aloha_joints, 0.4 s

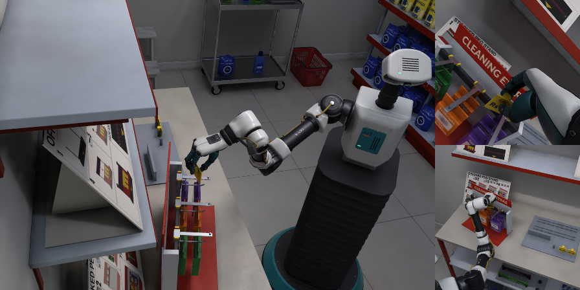R joints 57 29 92 -8 -96 23, 571 -511 321, 25 -27 -93, 68 -64 37, 15, tips 15 29 124, 24 60 126, 6 58 125, -10 43 56, -22 42 51. Torso joints 316. Base. Camera 1435 -144 1226, -72 -25 -65, -41 91 10
[0.998, 0.501, 1.612, -0.146, -1.671, 0.394, 0.15, 0.015, 0.029, 0.124, 0.024, 0.060, 0.126, 0.006, 0.058, 0.125, -0.010, 0.043, 0.056, -0.022, 0.042, 0.051, 0.316, 0.000, 0.000, 0.000]

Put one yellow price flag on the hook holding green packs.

[0.992, 0.507, 1.618, -0.138, -1.668, 0.404, 0.00, 0.017, 0.041, 0.121, 0.022, 0.053, 0.123, 0.006, 0.055, 0.124, -0.010, 0.043, 0.056, -0.021, 0.042, 0.051, 0.316, 0.004, 0.006, 0.153]
